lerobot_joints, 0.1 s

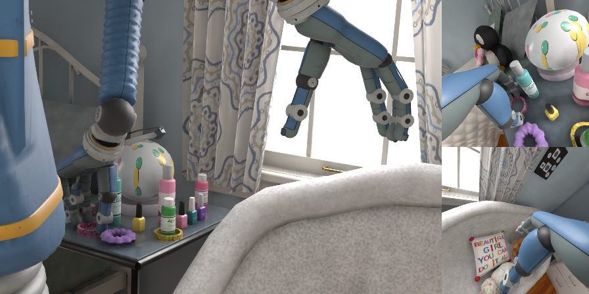R joints 119 -2 50 99 72 52 -70, 667 94 353, 0 0 -100, 100 0 0, 154, tips 26 -17 196, 37 167 199, 7 168 200, -22 168 194. L joints 94 49 13 118 58 62 24, 268 593 26, 3 2 -100, 50 -86 0, 54, tips 26 -33 198, 42 -113 199, 11 -113 199, -18 -65 95. Torso joints 340. Camera 156 -1087 585, 24 95 -22, 97 -23 5
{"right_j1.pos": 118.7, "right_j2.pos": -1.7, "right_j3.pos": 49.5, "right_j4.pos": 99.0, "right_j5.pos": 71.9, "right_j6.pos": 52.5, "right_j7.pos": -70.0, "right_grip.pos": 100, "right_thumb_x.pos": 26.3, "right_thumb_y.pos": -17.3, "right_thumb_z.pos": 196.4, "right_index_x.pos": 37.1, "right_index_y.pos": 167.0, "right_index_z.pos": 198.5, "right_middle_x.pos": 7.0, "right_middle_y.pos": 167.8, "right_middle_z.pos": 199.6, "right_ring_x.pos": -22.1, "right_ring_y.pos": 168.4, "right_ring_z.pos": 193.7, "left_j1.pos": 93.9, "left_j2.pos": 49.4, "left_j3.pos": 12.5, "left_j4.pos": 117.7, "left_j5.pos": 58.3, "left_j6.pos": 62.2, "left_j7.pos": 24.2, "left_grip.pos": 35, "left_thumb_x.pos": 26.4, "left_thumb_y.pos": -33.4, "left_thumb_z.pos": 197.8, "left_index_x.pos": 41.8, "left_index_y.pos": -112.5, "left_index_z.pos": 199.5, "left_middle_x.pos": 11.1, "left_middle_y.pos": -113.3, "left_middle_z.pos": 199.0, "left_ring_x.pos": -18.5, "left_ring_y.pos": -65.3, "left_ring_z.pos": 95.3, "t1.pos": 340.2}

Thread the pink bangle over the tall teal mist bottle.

{"right_j1.pos": 118.7, "right_j2.pos": -1.7, "right_j3.pos": 49.5, "right_j4.pos": 99.0, "right_j5.pos": 72.0, "right_j6.pos": 52.5, "right_j7.pos": -70.0, "right_grip.pos": 100, "right_thumb_x.pos": 26.3, "right_thumb_y.pos": -17.3, "right_thumb_z.pos": 196.4, "right_index_x.pos": 37.1, "right_index_y.pos": 167.0, "right_index_z.pos": 198.5, "right_middle_x.pos": 7.0, "right_middle_y.pos": 167.8, "right_middle_z.pos": 199.6, "right_ring_x.pos": -22.1, "right_ring_y.pos": 168.4, "right_ring_z.pos": 193.7, "left_j1.pos": 94.5, "left_j2.pos": 49.6, "left_j3.pos": 12.2, "left_j4.pos": 118.2, "left_j5.pos": 58.1, "left_j6.pos": 62.5, "left_j7.pos": 24.2, "left_grip.pos": 25, "left_thumb_x.pos": 27.2, "left_thumb_y.pos": -39.2, "left_thumb_z.pos": 197.4, "left_index_x.pos": 41.8, "left_index_y.pos": -109.4, "left_index_z.pos": 199.1, "left_middle_x.pos": 11.1, "left_middle_y.pos": -112.1, "left_middle_z.pos": 198.6, "left_ring_x.pos": -18.5, "left_ring_y.pos": -66.3, "left_ring_z.pos": 91.3, "t1.pos": 340.1}
